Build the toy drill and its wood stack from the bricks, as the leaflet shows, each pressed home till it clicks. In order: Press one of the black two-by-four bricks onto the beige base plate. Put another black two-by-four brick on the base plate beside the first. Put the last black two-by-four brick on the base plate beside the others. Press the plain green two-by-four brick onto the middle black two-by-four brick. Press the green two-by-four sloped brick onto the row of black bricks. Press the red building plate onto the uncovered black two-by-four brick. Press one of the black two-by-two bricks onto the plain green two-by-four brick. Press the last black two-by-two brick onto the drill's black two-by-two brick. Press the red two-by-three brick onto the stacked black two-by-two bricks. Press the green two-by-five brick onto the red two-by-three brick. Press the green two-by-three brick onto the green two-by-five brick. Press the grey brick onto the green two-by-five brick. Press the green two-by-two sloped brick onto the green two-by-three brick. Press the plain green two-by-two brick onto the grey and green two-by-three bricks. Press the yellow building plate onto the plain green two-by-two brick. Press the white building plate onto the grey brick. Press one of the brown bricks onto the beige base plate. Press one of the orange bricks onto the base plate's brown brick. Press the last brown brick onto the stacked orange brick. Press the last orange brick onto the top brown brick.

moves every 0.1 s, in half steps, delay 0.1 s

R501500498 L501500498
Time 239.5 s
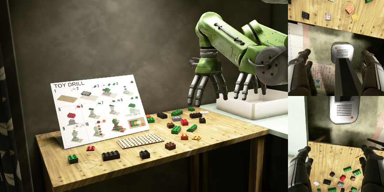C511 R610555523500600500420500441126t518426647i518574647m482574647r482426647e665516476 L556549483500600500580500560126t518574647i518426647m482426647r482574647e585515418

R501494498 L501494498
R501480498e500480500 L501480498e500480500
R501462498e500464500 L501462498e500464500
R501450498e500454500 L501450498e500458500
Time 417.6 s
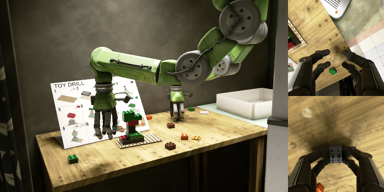C511 R542600602500600500514500401028t518477646i518521646m482522646r482478646e590524542 L465575474500600500486500401030t518524646i518477647m482478647r482524646e537517446

Rt500522490 Lt500496500i500505500m500505500r500496500
Ri500468484 Lt500496500i500505500m500505500r500496500
Lt500496500i500505500m500505500r500496500
Lt500496501i500505500m500505500r500496501
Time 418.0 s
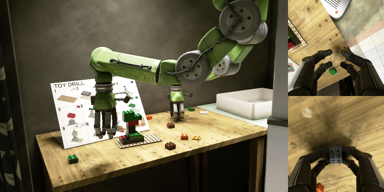C511 R542600602500600500514500401025t518479645i518520645m482521645r482480645e590524542 L465575474500600500486500401020t518519646i518483647m482484647r482519646e537517446

Lt500496501i500505500m500505500r500496501
Lt500495500i500505500m500505500r500495500
Lt500494500i500506500m500505500r500494500
Lt500494500i500506500m500505500r500494500
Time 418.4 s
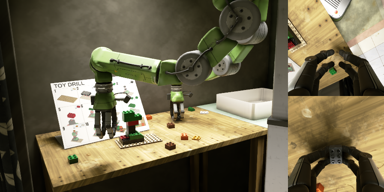C511 R542600602500600500514500401025t518479645i518520645m482521645r482480645e590524542 L465575474500600500486500401010t518514647i518488647m482489647r482516647e537517446

Lt500495500i500506500m500505500r500494500
R502496499 L502498499t500495500r500494500
R500486497 L503488500500502500500t500498499i500503499m500502499r500497499
R499474496 L503478503500506500500t500491496i500512494m500512495r500488495
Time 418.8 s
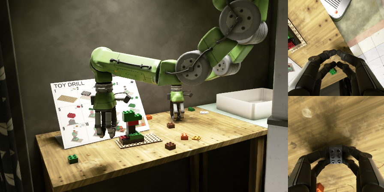C511 R542600602500600500514500401025t518479645i518520645m482521645r482480645e590524542 L465574474500600500486500401000t518508647i518494648m482494647r482509647e537517446

R492452486500498500500 L502470512500518503500t500495498i500508497m500507497r500493497
R485436471 L503468523501534504500
R467436450500496500500 L504476533503548507500
R452446425499492498500 L506488539503558507500i500506497r500495498
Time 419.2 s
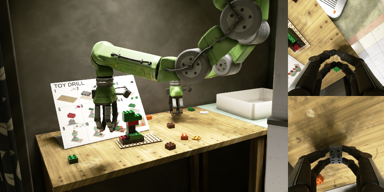C511 R540592600500600500515500401025t518479645i518520645m482521645r482480645e590524540 L465570476499600500476500403000t518507647i518495647m482495647r482507647e537515446

R442456413497492500500 L506496542505562509500t500496498
R440462410498492501500 L504498540506564508500m500505498
R441464411500492500500 L507496538508566507500
R441464411500492500500 L506494536509564508500
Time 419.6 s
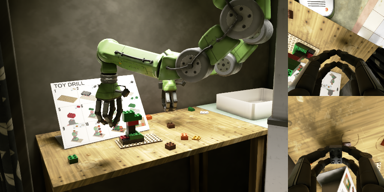C511 R528581582500600500520500402025t518479645i518520645m482521645r482480645e589523534 L466568486494600506433500425000t518507647i518494647m482495647r482508647e537515447

R443464410497492500500 L509494537511564507500
R443464410497492500500 L510494535511564504500t500497498i500505497
R443464410498492501500 L508492535511564504500r500495497
R441464411498492501500 L508492535513564503500m500504497
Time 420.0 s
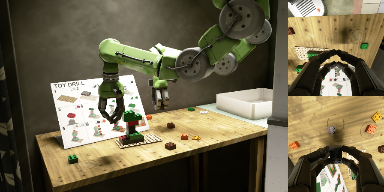C511 R517574565501600501525500403025t518479645i518520645m482521645r482480645e584521530 L467567494494599514409500459000t518507647i518494647m482495647r482508647e537514447

R441462411498492501500 L508494535511566501500i500505498
R442464413498492501500 L508492535513566500500r500496498
R446468417498492501500 L509492537512564498500
R452476425498494501500 L507492538510564497500
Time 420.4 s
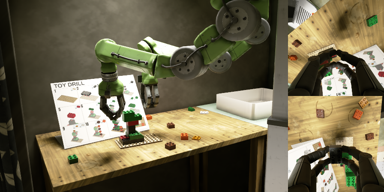C511 R504566546500600501531501405025t518479645i518520645m482521645r482480645e576518526 L469566502502597523400500507000t518507646i518494646m482495646r482507646e533513449

R463496442497494500500 L509492539512564496500i500505498e457476527
R475514459 L510490541511564494500
R488520479498498501500 L511490542511564494500t500497498
R498518494 L510490541509564492500i500504498
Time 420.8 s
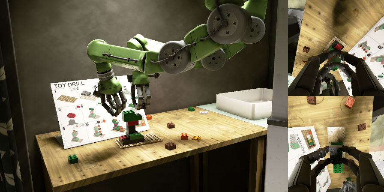C511 R494564532501600500535500407025t518479645i518520645m482521645r482480645e569515523 L470564510517595527414501552000t518507646i518494647m482495646r482508646e525508455

R503510500 L510492538508558491500
L510494535507550492500t500498499
L513500528505542493500
L513504523505532496500
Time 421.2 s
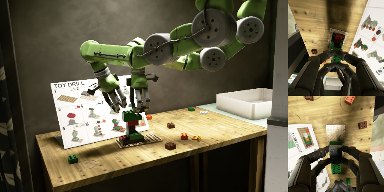C511 R493567530500600500536500407025t518479645i518520645m482521645r482480645e569516523 L473563519536591520449501586000t518507646i518494646m482495646r482508646e515502463

L511508514503520497500
L508508507m500504498
L507506502500502500500r500497498
hold
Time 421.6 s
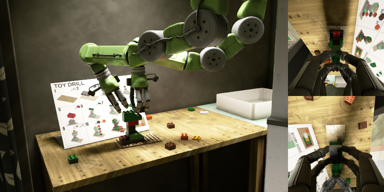C511 R493567530500600500536500407025t518479645i518520645m482521645r482480645e569516523 L475564523541590515464500593000t518507646i518494646m482495646r482508646e511501468

hold
Lm500503499
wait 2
R503498500
R504498502
hold
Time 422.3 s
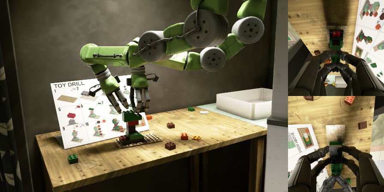C511 R493567530500600500536500407025t518479645i518520645m482521645r482480645e569516523 L475565523541590515464500593000t518507646i518494646m482495646r482508646e511501468

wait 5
R502500499
R500502497 L503500500
R497502497503502500500
R497504497 L503500500r500496499
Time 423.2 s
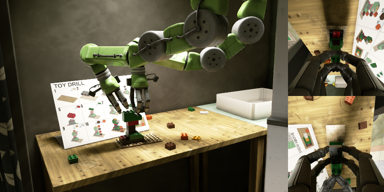C511 R493567530500600500536500407025t518479645i518520645m482521645r482480645e569516523 L475565523541590515464500593000t518507646i518494646m482495646r482508646e511501468

R497502497 L502502499
R499502498 Lt500498499
R500502500 L504502499
hold
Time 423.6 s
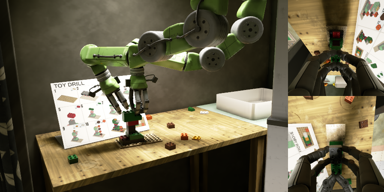C511 R492568529500600501535501406025t518479645i518520645m482521645r482480645e568516522 L475565523541590515464500593000t518507646i518494646m482495646r482508646e511501468

R503502500
L502500499i500503499
R503502500 L502502499
R502502499
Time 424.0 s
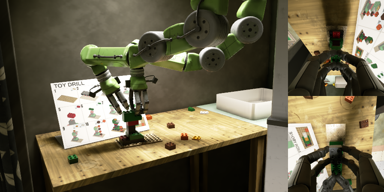C511 R492569529500600501535501406025t518479645i518520645m482521645r482480645e568516522 L475566523541590515464500593000t518508646i518495646m482495646r482508646e511501468

R502502499 L503502500i500503498
R504502499 L503506500
R504504499 L503512500
R503506500 L503514497
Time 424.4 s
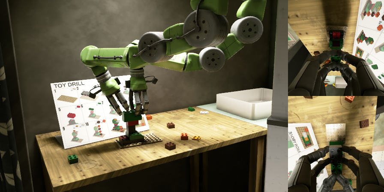C511 R492569529500600501535501406025t518479645i518520645m482521645r482480645e568517522 L475567523541590515464500593000t518507646i518494646m482495646r482508646e511502468

R503510500 L505518496m500504498
R504514499 L506522498500500500500
R504518499 L506522498m500503499r500499500
R502522499
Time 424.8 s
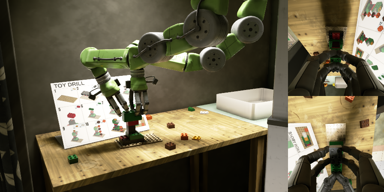C511 R492570529499600501535501406025t518479645i518520645m482521645r482479645e568517522 L475568523541590516464499593000t518507646i518494646m482495645r482506644e511502468

R503520497 Lm500502500
R504520499 Lt500503500i500497501m500493502r500508502
Lt500500501i500498501m500496502r500505502
Li500499501m500495503r500506503
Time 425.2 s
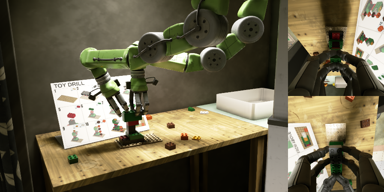C511 R492570529499600501535502406025t518479645i518520645m482520645r482479645e568517522 L475568523541590517464499593000t518507646i518494646m482495644r482506644e510502468

R502512499 Lt500499500m500493503r500508503
R503504500 Lt500498500i500502500r500508504
R503502500 Lt500498500r500509504
Lt500498498i500505497m500492501r500509502
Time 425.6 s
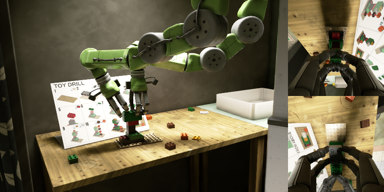C511 R492570529499600501535501406025t518479645i518520645m482520645r482479645e568517522 L475568523542589517464499593000t518508646i518493647m482495643r482507643e510502468

Lt500488493i500519490m500506495r500496496
Lt500480488i500530481m500517488r500485489
R502502499t500516494i500475490m500475490r500525490 Lt500486493i500521488m500510495r500491496
R502500499t500506498i500491497m500491497r500509497 Lt500494497i500511495m500500501r500501502
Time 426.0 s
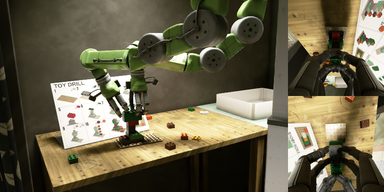C511 R492570529500600501535501406025t518479645i518520645m482520645r482479645e568517522 L475569523542589516464500593000t518506645i518495646m482495641r482507640e511503468

R504498499t500499500i500501500m500500501r500499500 Lt500500499i500501499m500491505r500510506
R503498500t500499500m500501500 Lt500500499r500511505
R502498499t500499500i500501500m500502500r500499500 Lt500500499i500501499m500491504r500510505
Rt500499500i500502500r500499500 L505506496
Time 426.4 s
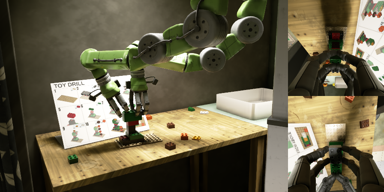C511 R492570529500600501535501406030t518476646i518522645m482522646r482477646e569517522 L475569523541590516464499593000t518508645i518494646m482494641r482507640e511503468

Rt500495500i500507500m500506500r500494500 L503502497
Rt500492500i500508500m500508500r500491500 L503498497t500498500m500492504
Ri500507501m500507501r500493501 L504494499m500495504r500507504
R503498500t500497501i500505501m500505501 L504496499i500502499m500497503r500504503
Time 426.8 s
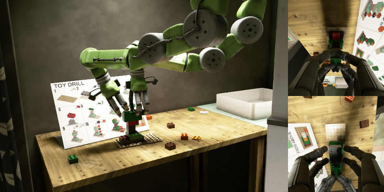C511 R492570529500600501535501406040t518471646i518527646m482527646r482472646e568517522 L475568523541590516464500593000t518508645i518494645m482491642r482510642e511502468

Lm500500501r500499501
Li500503499m500501500r500497500
Lm500502500r500497500
Lt500498499
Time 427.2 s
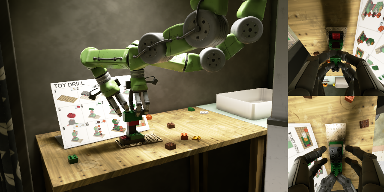C511 R492570529500600501535501406047t518468647i518532646m482532647r482468647e569517522 L475568523541590516464500593000t518508646i518494645m482490644r482513645e511502468

Lr500498500
L503500500m500502500r500498500
Lr500498500
Lr500498500
Lr500498500
hold
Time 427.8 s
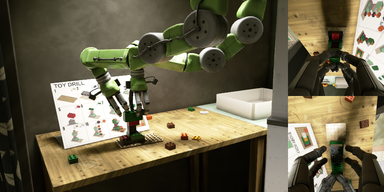C511 R492570529500600501535501406047t518468647i518532646m482532647r482468647e569517522 L475568523541590516464500593000t518507645i518494646m482493644r482510645e511502468

hold
hold
R503488500 L497490497
R505476503501502502500 L492482493t500504501i500497501m500495502r500504501
R515462519501512502500 L482476484498500504500t500516502i500484502m500484503r500514502
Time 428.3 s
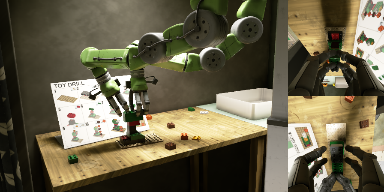C511 R492569529500600501535501406047t518468647i518532646m482532647r482468647e569517522 L475567523541590516464500593000t518507645i518494646m482493644r482509645e511502468

R527458537498526501500 L471480474498498507500t500523501i500474501m500477502r500521502
R543472563497540503500 L460498460498496510500t500520500i500477500m500480501r500519501
R557492583497552503500 L453522448494496512500
R563508591498560501500 L445538442493496516500
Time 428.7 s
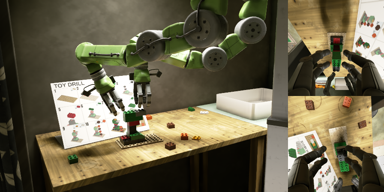C511 R497562537498600500518501402047t518468647i518532646m482532647r482468647e573517525 L468565517537592515463500593039t518529647i518473647m482473647r482527647e510500466

R561516592498560501500 L438542439493494516500t500501500i500498500
R560520590500560503500 L434542438493494516500t500499500
R562520589500560503500 L433542436493494516500t500499500
R563520591500560503500 L433542436493496516500
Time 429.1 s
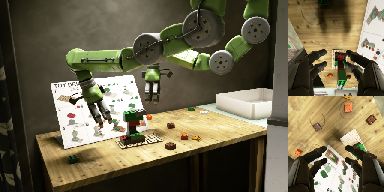C511 R510565557496600500474499403047t518468647i518532646m482532647r482468647e582521529 L454573504527596512459500591049t518533647i518468647m482468647r482532647e506503462

R562520589500560503500 L435540439494496515500
R562520589503560503500 L442538444494496515500
R562518589503558503500 L450536451493496513500
R562518589503558503500 L463532463496496511500
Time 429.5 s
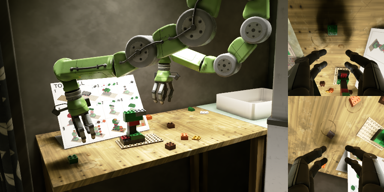C511 R523569576493600501434497425047t518468647i518532646m482532647r482468647e589524532 L440583491517598508456500590048t518532647i518468647m482468647r482532647e500504459

R560518590503560503500 L476530476496498508500
R562520589503560503500 L489524486
R562520589504560502500 L496516495
R562520589504560502500
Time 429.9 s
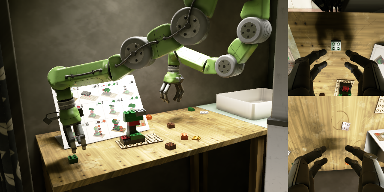C511 R536573596492600505408495460047t518468647i518532646m482532647r482468647e592525537 L434589485512599505455501589048t518532647i518468647m482468647r482532647e497505458

R562518589504558502500 L503500500501498502500
R560518590504558502500
R560518590504560502500
R560518590506560501500
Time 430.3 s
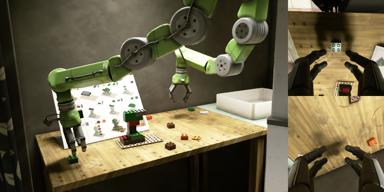C511 R549578615494599510400494503047t518468647i518532646m482532647r482468647e593525544 L434591485511599506454500589048t518532647i518468647m482468647r482532647e497506458

R559518589506558501500
R559518589506558501500
R559518586504560499500
R554518580504554499500
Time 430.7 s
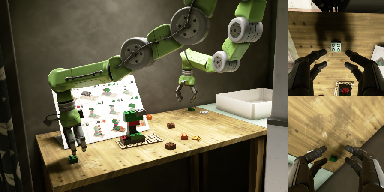C511 R562582635499599514411492546047t518468647i518532646m482532647r482468647e593521555 L433591485511599506454500589048t518532647i518468647m482468647r482532647e497506458

R548518572504548499500
R538518557504538499500
R527518543504528499500
R516518523504518499500
